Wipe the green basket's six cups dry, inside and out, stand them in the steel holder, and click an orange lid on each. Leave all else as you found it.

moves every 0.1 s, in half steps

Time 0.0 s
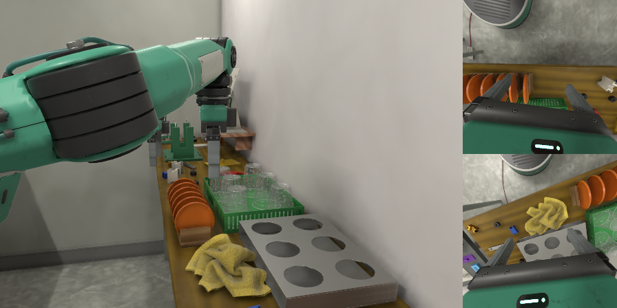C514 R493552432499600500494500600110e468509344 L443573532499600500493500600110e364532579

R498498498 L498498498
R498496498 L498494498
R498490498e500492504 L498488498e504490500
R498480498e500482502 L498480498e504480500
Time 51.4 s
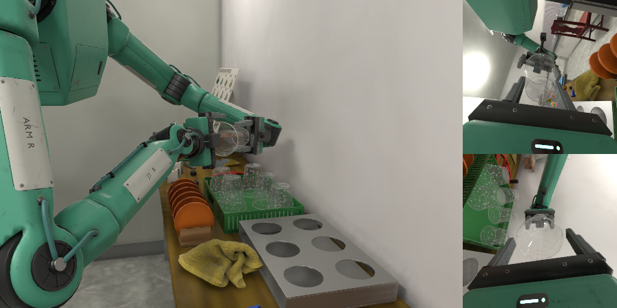C514 R497546487549511586493402517103e440561355 L506548502452489413494599491059e452520583

hold
R498498498500500500497
hold
R498498498500500500497
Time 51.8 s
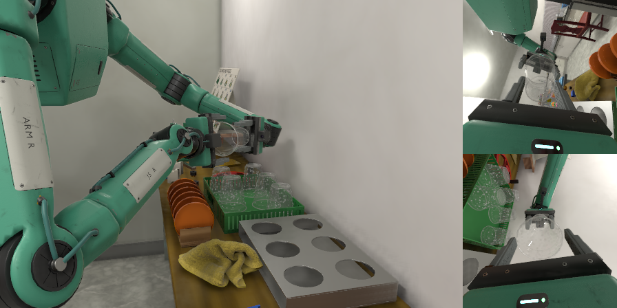C514 R497546487549511586493402517095e440561355 L506548502452489413494599491059e452520583

hold
R498498498500500500497
hold
R498498498500500498497
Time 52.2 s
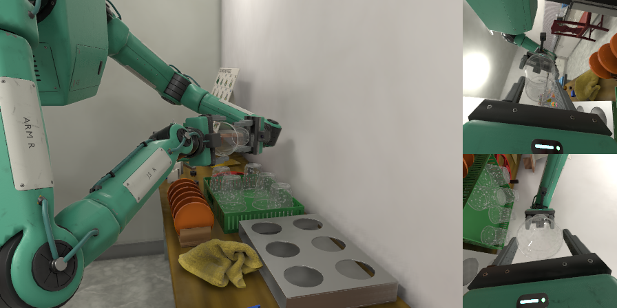C514 R497546487549512586493402517089e440560355 L506548502452489413494599491059e452520583

hold
R498498498500500500497
hold
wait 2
L498498498500500500519
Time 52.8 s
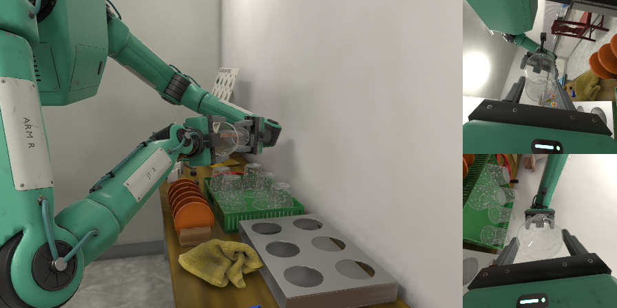C514 R497546487549511586492402517087e440560355 L506548502452489413494599491059e452520583

hold
hold
hold
L502500504502500498500e498506496
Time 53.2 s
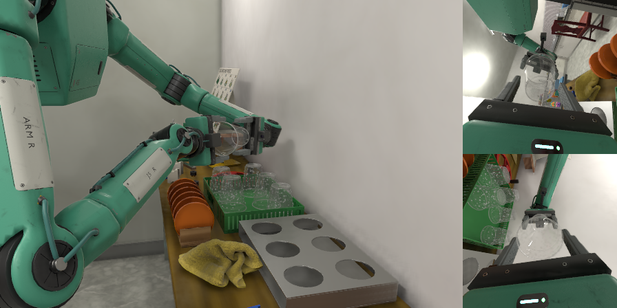C514 R497546487549512586493402517088e440560355 L506548502452489413494599491078e452520583

L511502517504498498500e497512492
R493498488 L518506521512496497500e498504498
R486496473 L521508511524494496500
R493496458494504502500 L520508499532490496500
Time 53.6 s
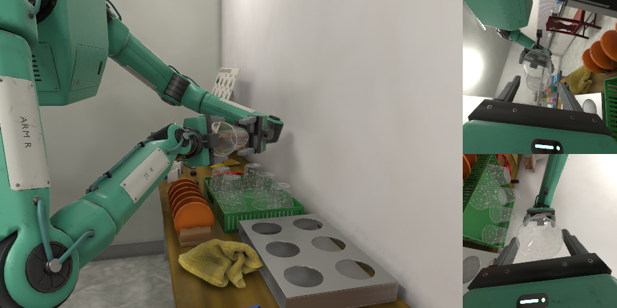C514 R496546485549512586493402518088e439560352 L510549505454499411496600500078e452520584

R516498445480508505500e531474460 L516508495536490493500
R538500443471512508500e562466463 L516510495536490493500
R551504450469514510500e571468479 L520512495534490494500
R555506456469514510500e570470491 L520512495534490494500
